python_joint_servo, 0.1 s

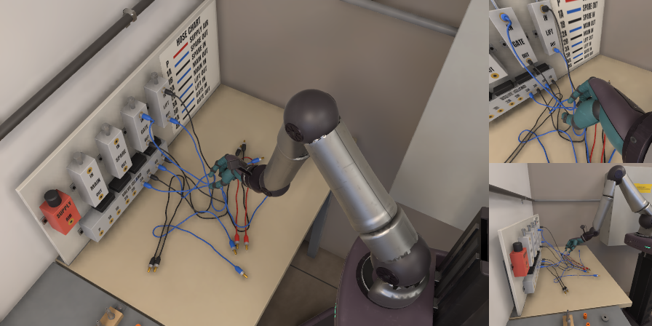R joints 23 45 -8 119 -7 -40 67, 543 -225 141, 66 24 -72, 34 -94 0, 12, tips 15 28 125, 15 66 125, 7 44 74, -10 40 66, -21 39 60. Torso joints 791. Base. Camera 245 507 1280, 16 -57 -80, -96 -27 0
arm.servo_j([0.404, 0.784, -0.135, 2.085, -0.123, -0.695, 1.176])
arm.gripper.move(0.012)
arm.move_thumb(0.015, 0.028, 0.125)
arm.move_index(0.015, 0.066, 0.125)
arm.move_middle(0.007, 0.044, 0.074)
arm.move_ring(-0.010, 0.040, 0.066)
arm.move_little(-0.021, 0.039, 0.060)
torso.move(0.791)
base.move(0.000, 0.000, 0.000)

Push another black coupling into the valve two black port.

arm.servo_j([0.375, 0.625, -0.169, 2.171, -0.073, -0.593, 1.150])
arm.move_thumb(0.015, 0.027, 0.125)
